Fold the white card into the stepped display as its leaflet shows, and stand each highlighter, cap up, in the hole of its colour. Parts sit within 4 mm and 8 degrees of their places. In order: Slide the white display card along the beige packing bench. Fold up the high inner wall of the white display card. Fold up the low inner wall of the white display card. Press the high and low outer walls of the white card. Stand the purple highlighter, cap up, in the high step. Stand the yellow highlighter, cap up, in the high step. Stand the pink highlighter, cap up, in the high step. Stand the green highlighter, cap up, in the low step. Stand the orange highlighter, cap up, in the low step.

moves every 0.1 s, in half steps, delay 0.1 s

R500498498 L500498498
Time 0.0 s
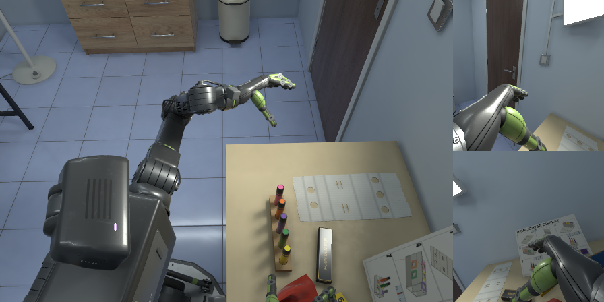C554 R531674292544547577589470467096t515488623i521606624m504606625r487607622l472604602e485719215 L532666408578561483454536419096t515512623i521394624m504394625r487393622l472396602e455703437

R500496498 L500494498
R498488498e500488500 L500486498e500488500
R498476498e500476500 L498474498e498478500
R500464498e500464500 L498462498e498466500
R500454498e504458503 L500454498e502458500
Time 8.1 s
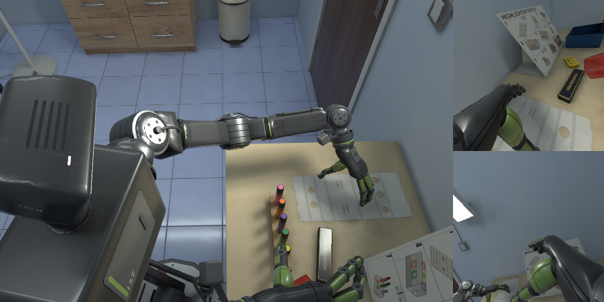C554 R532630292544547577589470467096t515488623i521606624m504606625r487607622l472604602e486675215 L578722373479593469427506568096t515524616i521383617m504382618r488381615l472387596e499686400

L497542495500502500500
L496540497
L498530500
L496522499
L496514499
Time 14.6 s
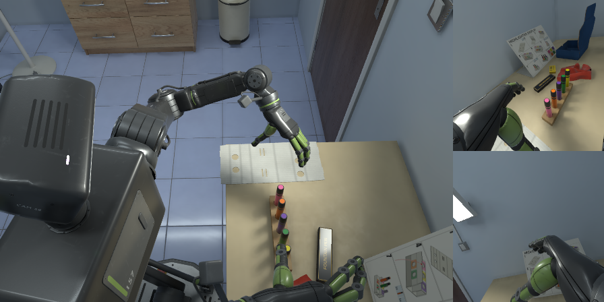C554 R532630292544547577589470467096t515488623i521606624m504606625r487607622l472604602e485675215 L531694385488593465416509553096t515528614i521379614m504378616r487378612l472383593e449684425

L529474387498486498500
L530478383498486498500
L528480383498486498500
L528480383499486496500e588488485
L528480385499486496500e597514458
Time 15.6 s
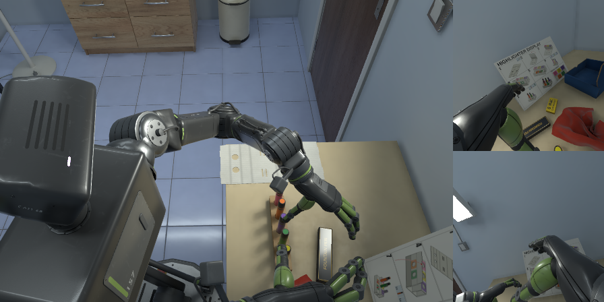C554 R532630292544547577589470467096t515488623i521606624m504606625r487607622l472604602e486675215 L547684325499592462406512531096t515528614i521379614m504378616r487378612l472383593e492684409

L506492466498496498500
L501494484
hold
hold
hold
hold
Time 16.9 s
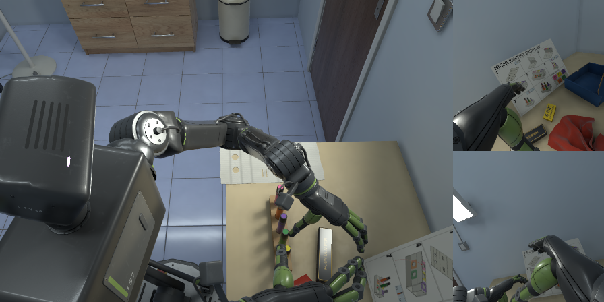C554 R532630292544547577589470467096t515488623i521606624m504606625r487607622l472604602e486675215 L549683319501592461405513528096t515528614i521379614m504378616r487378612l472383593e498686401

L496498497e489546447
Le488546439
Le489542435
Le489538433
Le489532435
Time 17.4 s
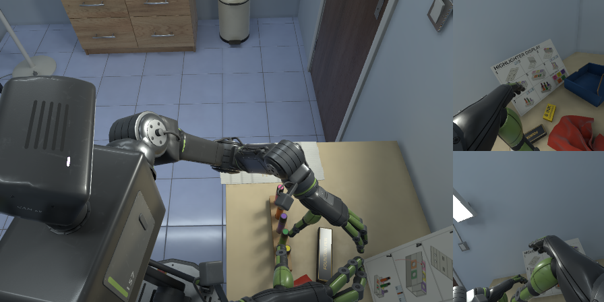C554 R532630292544547577589470467096t515488623i521606624m504606625r487607622l472604602e486675215 L549683319501592461405513528096t515528614i521379614m504378616r487378612l472383593e495697388

hold
Le500504486
L498498500
hold
hold
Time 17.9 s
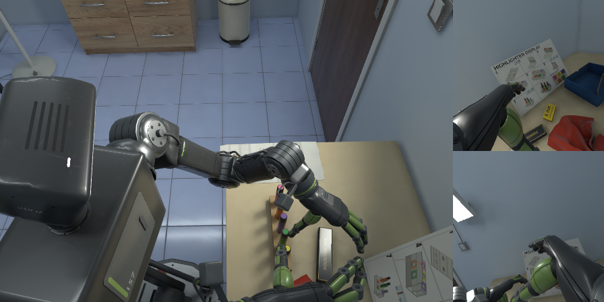C554 R532630292544547577589470467096t515488623i521606624m504606625r487607622l472604602e486675215 L549683319501592461405513528096t515528614i521379614m504378616r487378612l472383593e493702379

B499501499
B496503495
B492507490
B487511484
B482515479
B478519474
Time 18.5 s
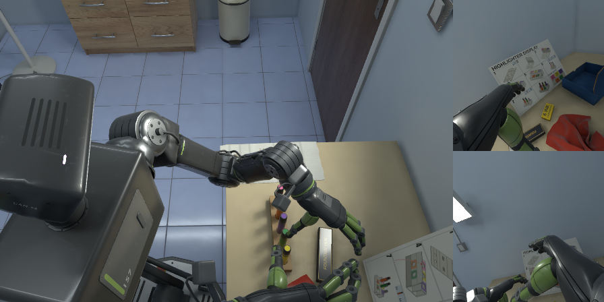C554 R528630292547546575588470464096t515488623i521606624m504606625r487607622l472604602e477675218 L546683318499592461406512532096t515528614i521379614m504378616r487378612l472383593e492702381

B475522469
B472525464
B468528459
B464532455
B461535451
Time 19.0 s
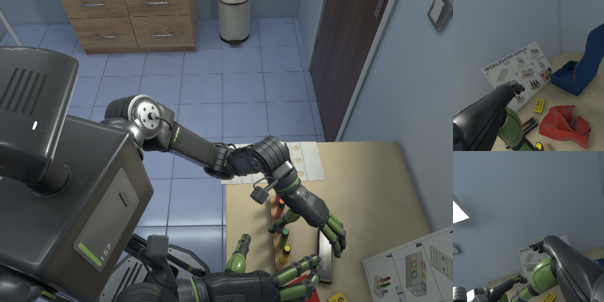C554 R513630295557546568582470452096t515488623i521606624m504606625r487607622l472604602e451675230 L534683320494592462411512544096t515528614i521379614m504378616r487378612l472383593e489702389

B459538447
B457540445
B454542442
B452544439
B450546436
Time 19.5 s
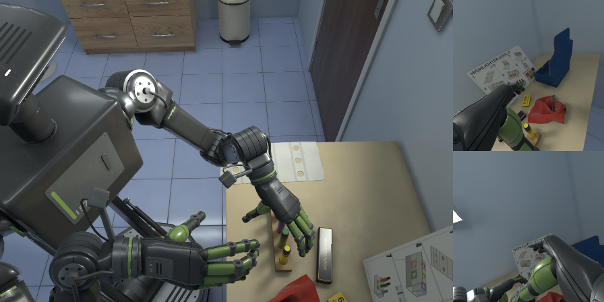C554 R493630304568546556572470438096t515488623i521606624m504606625r487607622l472604602e423675249 L519683324487592464421513560096t515528614i521379614m504378616r487378612l472383593e488702399

B449548434
B448549433
L501498504 B448549432
B447550431
B447550432
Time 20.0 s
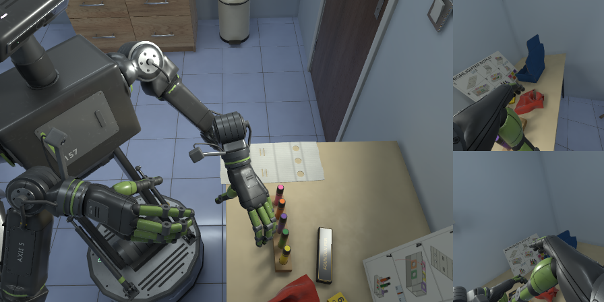C554 R469630321580546537554470421096t515488623i521606624m504606625r487607622l472604602e388675285 L499683334478592468438513578096t515528614i521379614m504378616r487378612l472383593e488702414

B447549432
B448549432
B448548433
B449547435
B451545438
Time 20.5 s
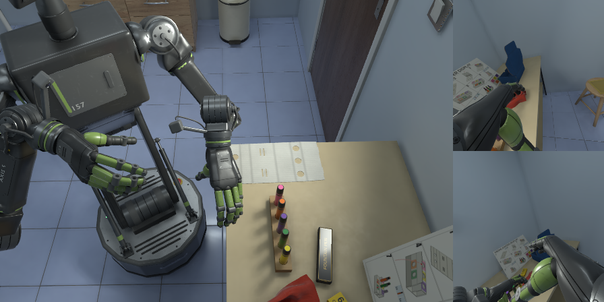C554 R450630344587546515532470410096t515488623i521606624m504606625r487607622l472604602e363675331 L482683348471592475461513591096t515528614i521379614m504378616r487378612l472383593e493702429

B453544440
B455542442
B458539445
B460537449
B463533453
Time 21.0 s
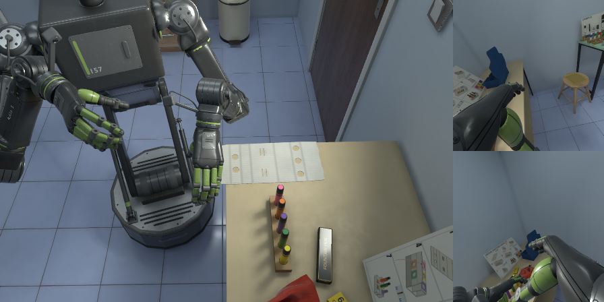C554 R440630368588547495510470405096t515488623i521606624m504606625r487607622l472604602e351675374 L472683365466592482482513598096t515528614i521379614m504378616r487378612l472383593e500702441

B465530457
B469527461
B473524466
B477521471
B480517476
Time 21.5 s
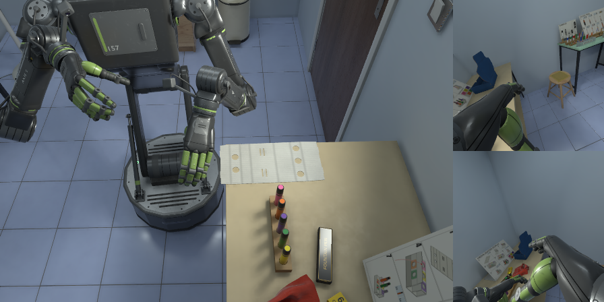C554 R435630386586547481495470405096t515488623i521606624m504606625r487607622l472604602e349675406 L467683378463592487498513599096t515528614i521379614m504378616r487378612l472383593e507702448

B484513481
B489510486
B493506491
hold
B498504499
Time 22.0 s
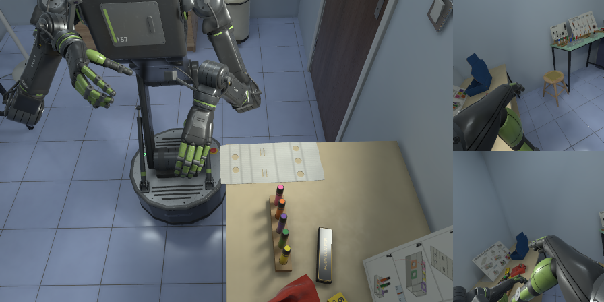C554 R435630393585547475489470405096t515488623i521606624m504606625r487607622l472604602e349675420 L465683383462592490505513599096t515528614i521379614m504378616r487378612l472383593e510702451

B495512500
B490522500
B486530500
B482538500
B479544500
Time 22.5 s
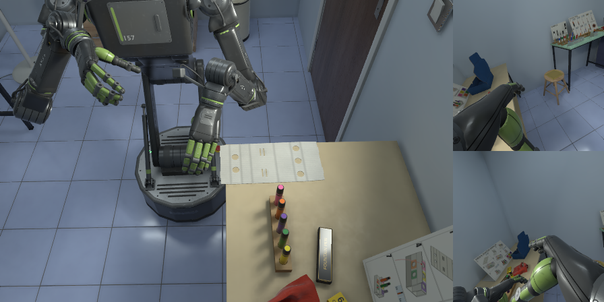C554 R441630397585546475488470405096t515488623i521606624m504606625r487607622l472604602e358675424 L472683387463592490505513599096t515528614i521379614m504378616r487378612l472383593e519702455

B477550500
B475555500
B473558499
B472560499
B472562500
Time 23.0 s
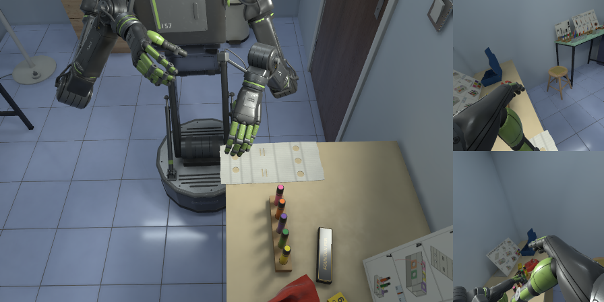C554 R470630411585546475489470405096t515488623i521606624m504606625r487607622l472604602e385675438 L501683401463592490505513599096t515528614i521379614m504378616r487378612l472383593e546702468

B472561500
B473559500
B474557500
B476553500
B478547499
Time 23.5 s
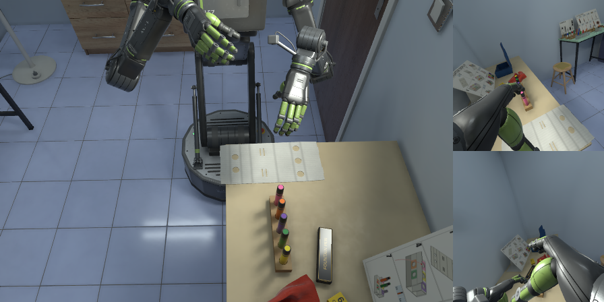C554 R506630429585547475488470405096t515488623i521606624m504606625r487607622l472604602e424675457 L537683418462592490505513599096t515528614i521379614m504378616r487378612l472383593e584702487

B481541499
B484533500
B488526500
B492517500
B496509500
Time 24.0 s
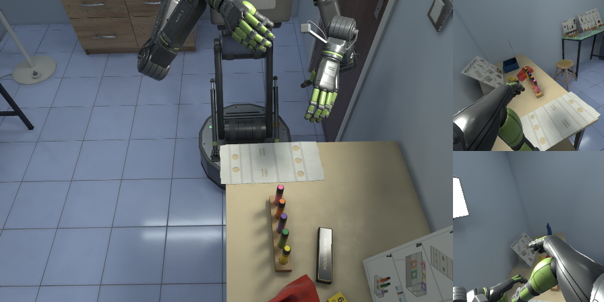C554 R524630438585547475488470405096t515488623i521606624m504606625r487607622l472604602e438675465 L555683427462592490505513599096t515528614i521379614m504378616r487378612l472383593e599702494

hold
hold
hold
hold
hold
